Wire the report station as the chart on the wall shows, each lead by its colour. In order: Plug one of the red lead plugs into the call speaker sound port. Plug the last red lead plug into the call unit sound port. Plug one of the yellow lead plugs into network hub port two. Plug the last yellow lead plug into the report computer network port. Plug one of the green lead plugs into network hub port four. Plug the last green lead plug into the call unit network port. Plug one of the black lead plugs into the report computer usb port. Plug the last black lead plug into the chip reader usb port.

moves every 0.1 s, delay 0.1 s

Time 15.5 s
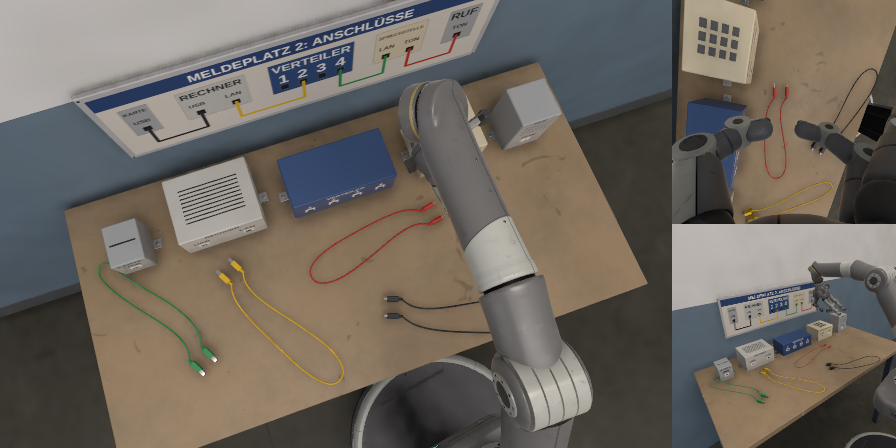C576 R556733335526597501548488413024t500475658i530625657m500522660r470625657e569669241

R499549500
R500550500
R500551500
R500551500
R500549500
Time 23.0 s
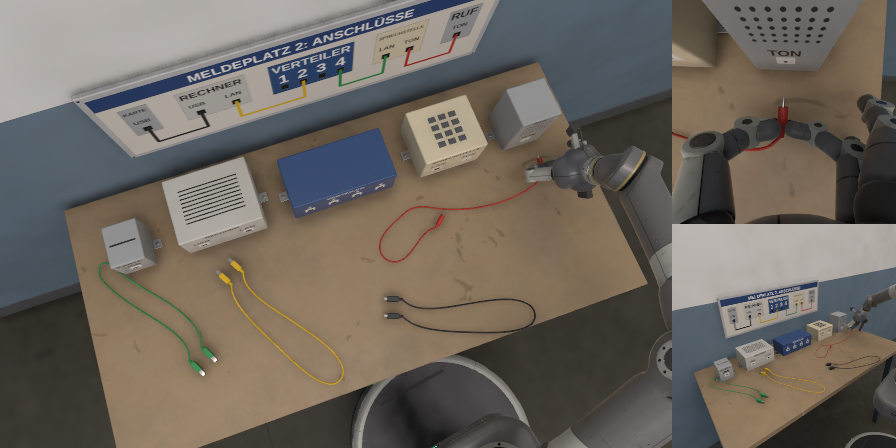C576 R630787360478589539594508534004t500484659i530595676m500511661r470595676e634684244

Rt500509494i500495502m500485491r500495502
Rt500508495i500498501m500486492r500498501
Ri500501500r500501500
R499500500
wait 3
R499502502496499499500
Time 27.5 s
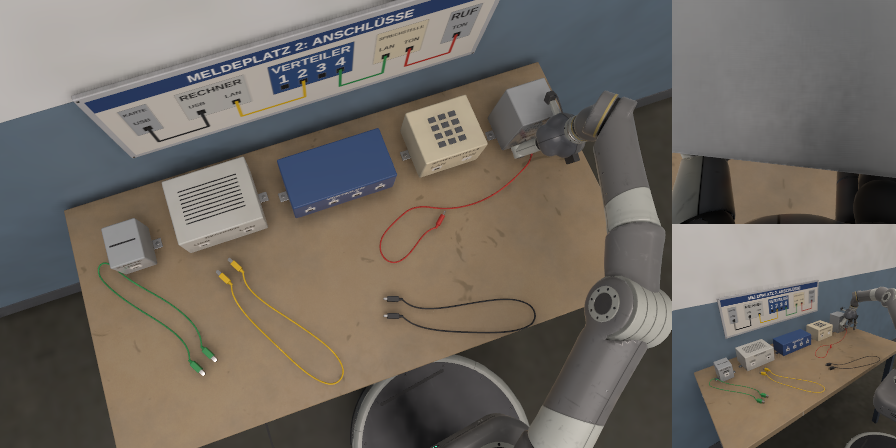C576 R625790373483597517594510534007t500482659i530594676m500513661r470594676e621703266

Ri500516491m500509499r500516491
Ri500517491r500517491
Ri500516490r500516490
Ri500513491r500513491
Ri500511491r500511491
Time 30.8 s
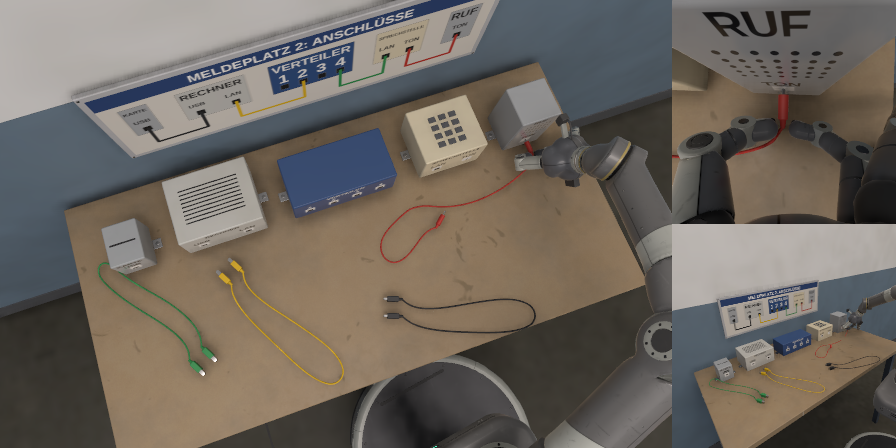C576 R627792369476588541594510533010t500481658i530625657m500515660r470625657e634692251

Rt500505500m500495500
Rt500500499m500499499
Rt500506496i500498502m500489494r500498502
Rt500512492i500494505m500480487r500494505
Rt500517490i500491508m500474482r500491508
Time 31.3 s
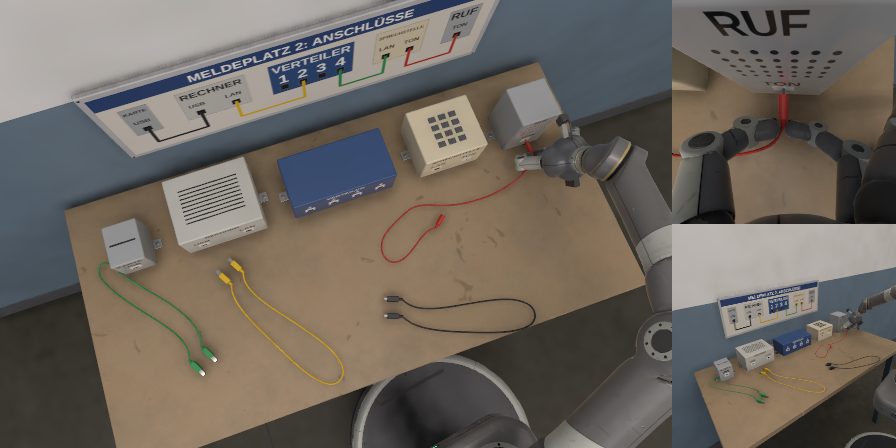C576 R627792369476588541594510533005t500483659i530625657m500511661r470625657e634692251

Ri500492507m500477484r500492507
Ri500492506r500492506
Ri500492506m500477484r500492506
Rt500515491i500494504r500493505
hold
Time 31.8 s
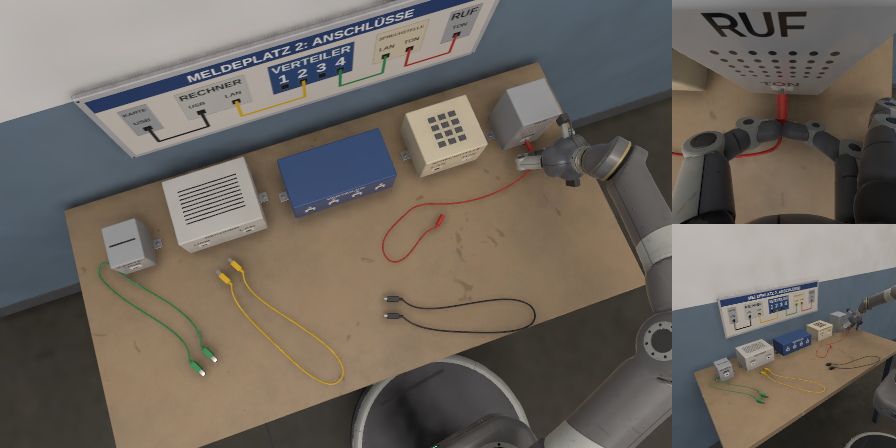C576 R627792369476588541594510533000t500486657i530610669m500508659r470613667e634692251

hold
hold
hold
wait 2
R498502502
R498502504
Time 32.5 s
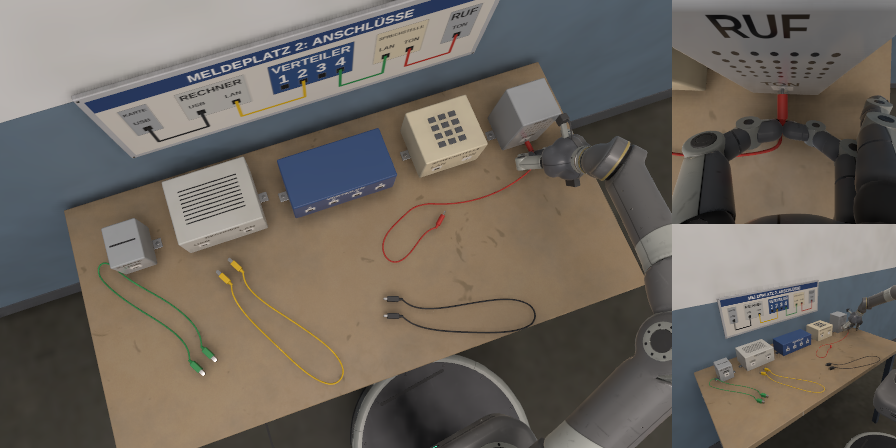C576 R627792369477588541594509533000t500486657i530604673m500508659r470610669e634691251

R497501505
R496501506500499502500
R496501508
R496501509
R494502510
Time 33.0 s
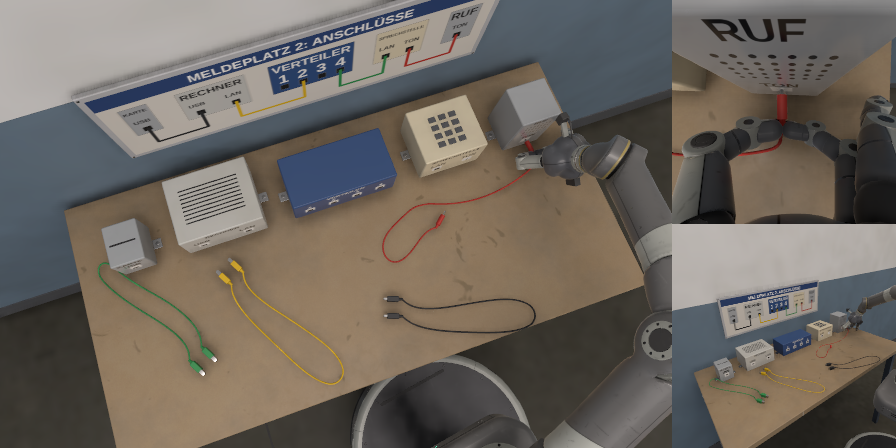C576 R627792370477588541594509533000t500486657i530604673m500508659r470610669e634692251

R494501511
R494501511
hold
hold
hold
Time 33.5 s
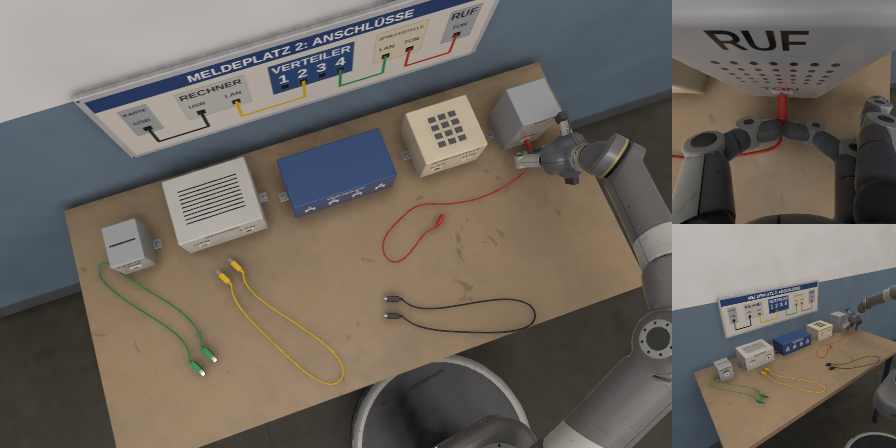C576 R627792371477588541594509533000t500486657i530604673m500508659r470610669e633693252

R497501505i500506496m500477485r500501500
R498501503t500509494i500510493m500485490r500502499
Rt500498500i500517488m500501498r500507495
Rt500490502i500514490m500513501r500512490
R499501503t500489503m500515502r500511490
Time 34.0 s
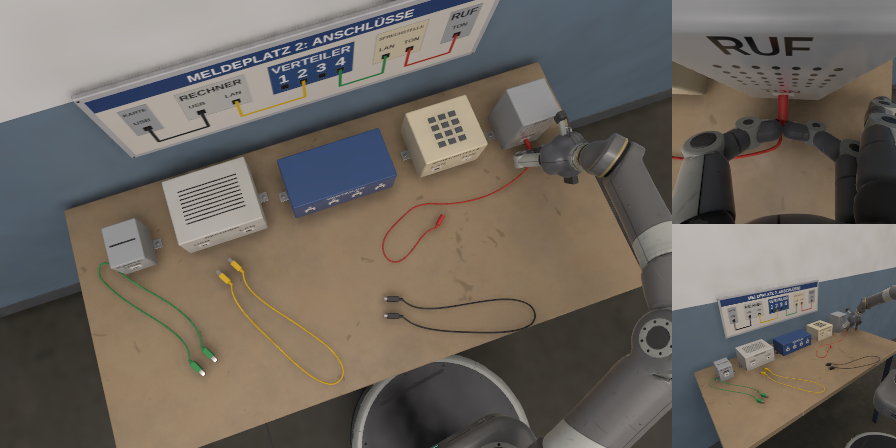C576 R626792371477588541594509533000t500485657i530610669m500509658r470613667e633693252

R500501502t500489501i500505496m500515502r500509492
Rt500495500i500506494m500506501r500505496
Rm500501500
Rt500501500i500504496m500498500
Rt500501500i500503497r500499501
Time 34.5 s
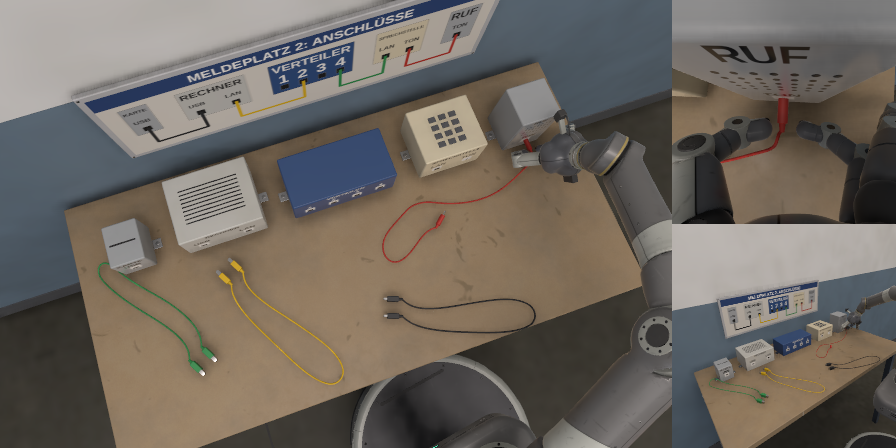C576 R626792372476588541594510534026t500474658i530620661m500524660r470626656e634694253

R500499499i500503497
R501495497
R502489494i500503497
R503484490i500506494
R504481486
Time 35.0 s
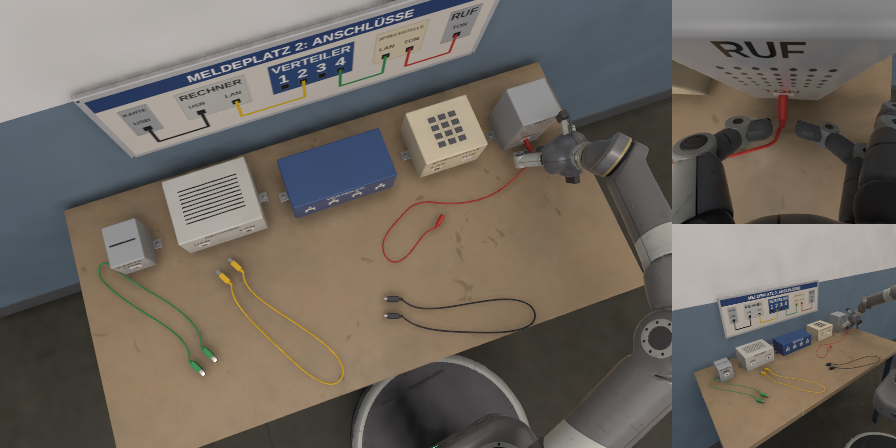C576 R627790370475588541594510534024t500475658i530618663m500523660r470625657e634692251

R505480484
R505482485
R504490491
R501497498
hold
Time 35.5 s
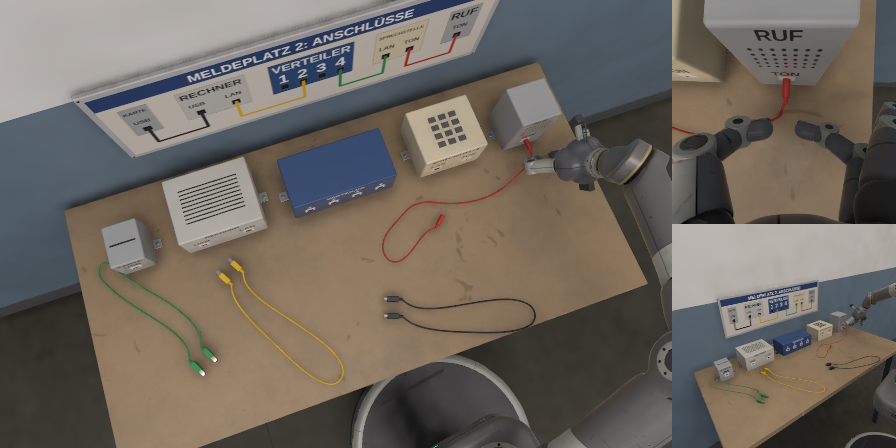C576 R629781363476588541594510534024t500475658i530619662m500522660r470625657e634684244

hold
R493500495499503499500
R484500490498506499500
R475500486497509498500e479481494
R471501483496511497500
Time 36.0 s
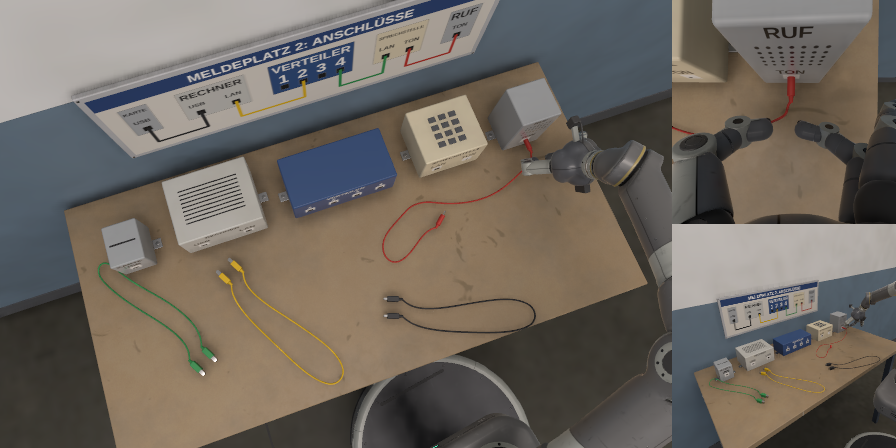C576 R626781362478589541595510529024t500475658i530619662m500522660r470625657e631681243

R465501480495513497500
R461501478495515496500
R459501476495516496500
R458501476494516496500
R458501476494516496500
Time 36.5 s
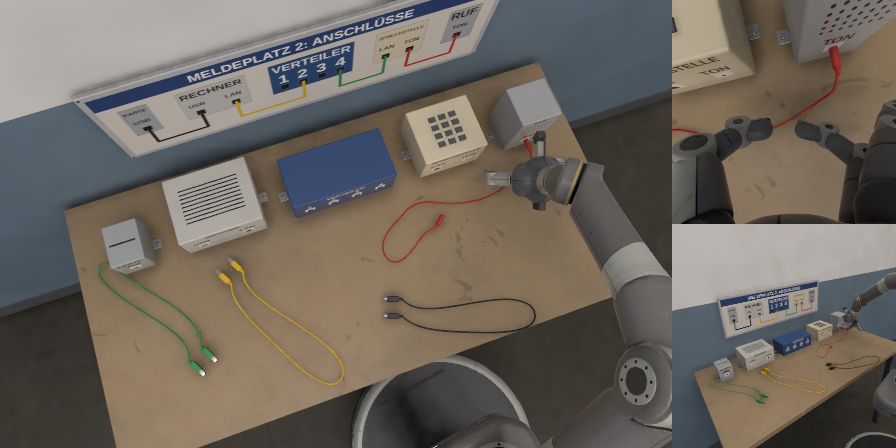C576 R607782350493593537600506503024t500475658i530619662m500522660r470625657e610669239

R459502477494516496500e461490494
R459502476494516496500e465493495
R459502476494516496500e467496497
R458501477494516496500e469498498
R459502478494515496500e472500500
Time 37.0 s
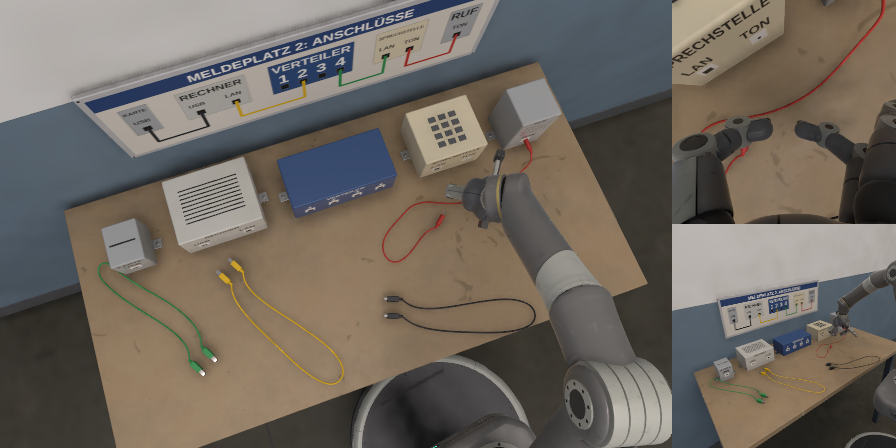C576 R585783337509596528596499472024t500475658i530619662m500522660r470625657e589663235

R464502480495514496500e476502502
R469502482495512496500
R474502486496509497500
R481502490497507498500
R490501495
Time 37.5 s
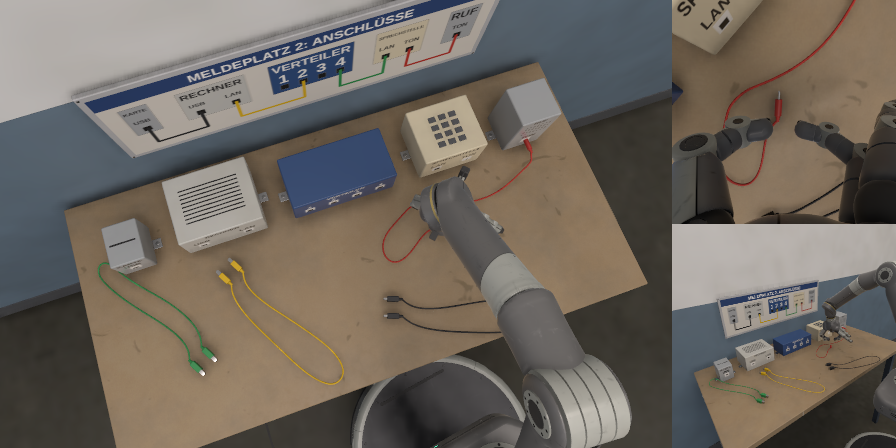C576 R568783326520596517587490451024t500475658i530619662m500522660r470625657e577664235

R497500498499501500500
hold
hold
R504511503
R507523505
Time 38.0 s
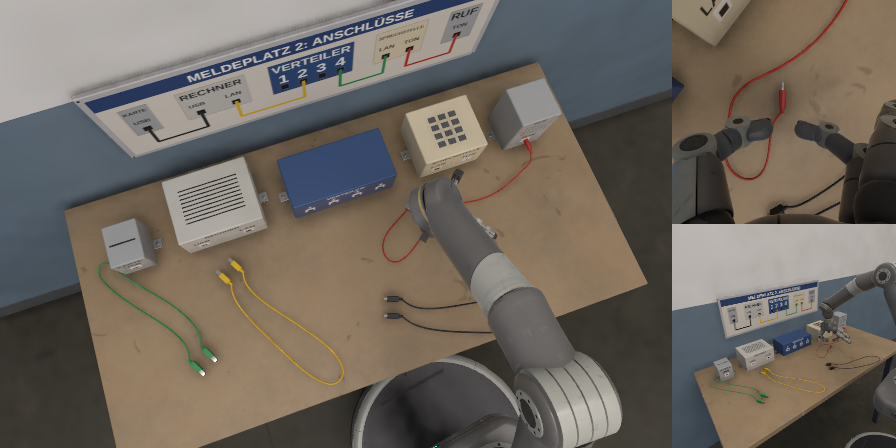C576 R564784324522597514584488447024t500475658i530619662m500522660r470625657e575664235

R509529507500499501500
R508527506
R505521503
R502514501501500500500
R501507500
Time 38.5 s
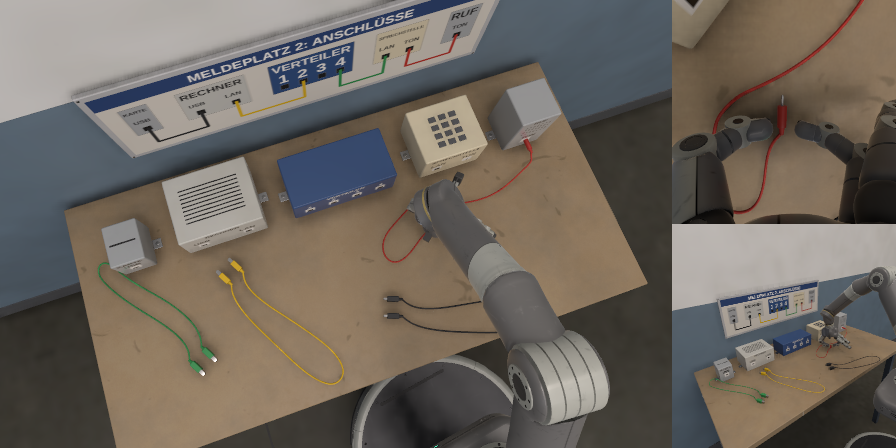C576 R568797327521597513585488448024t500475658i530619662m500522660r470625657e575669243

hold
hold
Rt500504500m500495500
Rt500504501
Rm500495500
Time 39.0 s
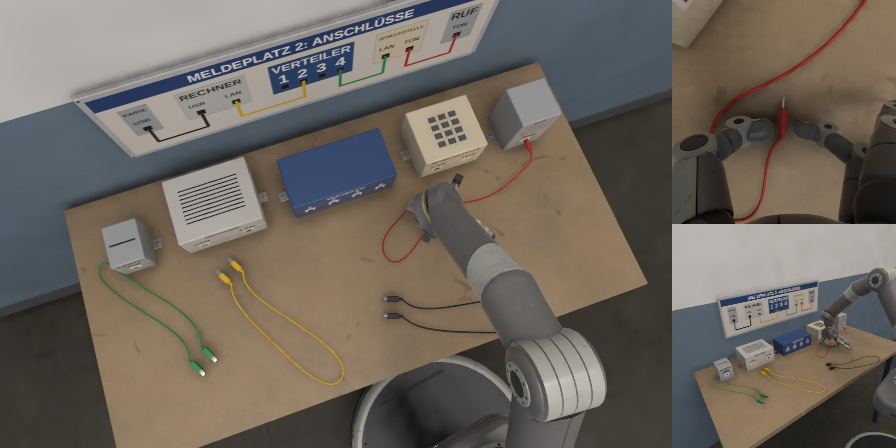C576 R568799327521597514585489448022t500476657i530619662m500522660r470625657e574670243

Rt500503501m500495500
Rt500503500m500495500
Rt500503500m500495500
Rt500503500m500495500
Rt500503501m500495500
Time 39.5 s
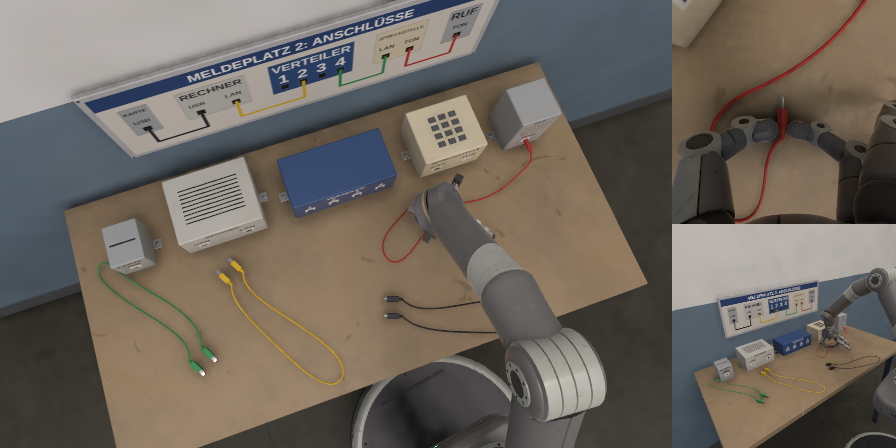C576 R568799327521597514585489448009t500481657i530619662m500514660r470625657e574670243

Rt500504501m500499500
Rt500502499i500505496m500495497r500499501
Ri500503497r500497502
Rt500502498i500502498m500493496r500497503
Rm500494498r500497502
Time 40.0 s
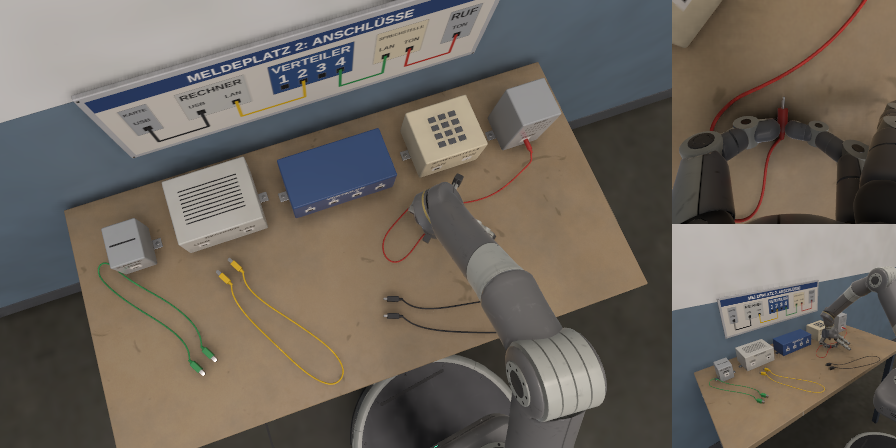C576 R568799327521597514585489448005t500483658i530620661m500511660r470623658e574670243

Ri500502498r500495504
Rt500503499r500496503
R500498500t500504498i500502498m500493496r500496503
R500494500t500505498m500492496r500496503
R500489499i500502498r500496503
R500486498t500506497i500502498m500491495r500495504
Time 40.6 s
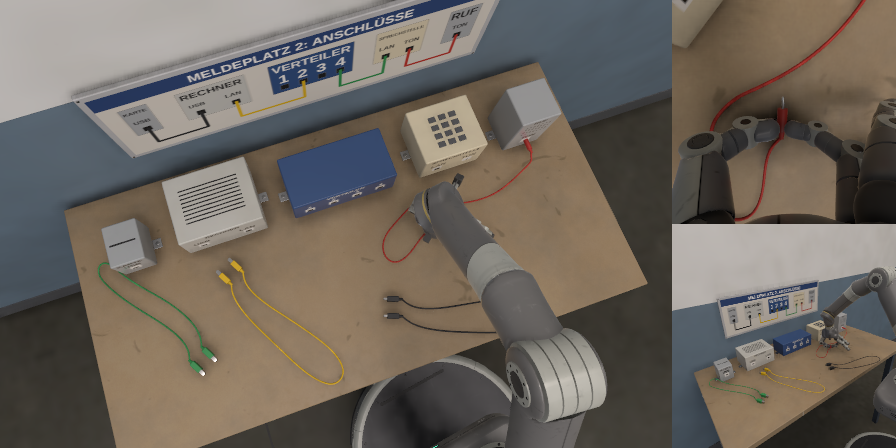C576 R568798327521597514585489448004t500483658i530615665m500510660r470616664e575669243

R501482496i500501500m500490495r500492505
R502478494t500507497i500499500m500489494r500492505
R502480494t500507496i500499501r500492505
Rt500508496i500495503m500487493r500492505
Ri500492505r500492505
